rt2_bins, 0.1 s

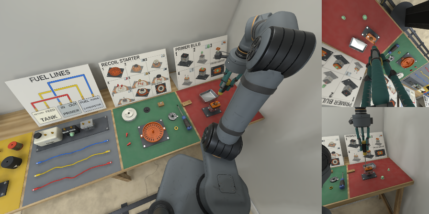R 547 31 246, 0 0 -100, -86 -51 1, 32. Camera 6 192 772, 51 18 -84, 33 -94 0

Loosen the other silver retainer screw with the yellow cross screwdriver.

0 128 128 128 128 128 82 225
